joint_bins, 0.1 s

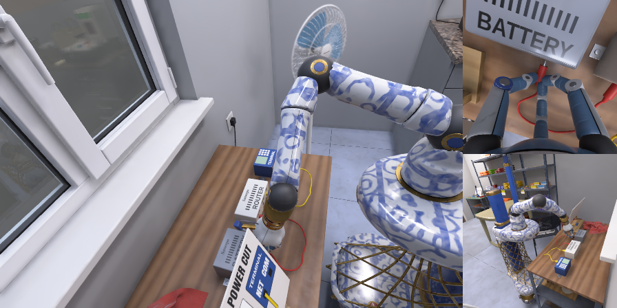R joints 14 68 57 113 79 -45 24, 484 245 36, 26 15 -95, -17 -96 -20, 5, tips 0 -12 146, 6 9 144, -4 7 143. Torso joints 543. Base. Camera 331 585 771, 36 -67 -65, -93 -34 -16

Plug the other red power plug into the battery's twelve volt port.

128 128 128 126 130 128 126 34 128 128 128 128 128 128 128 128 128 128 128 128 128
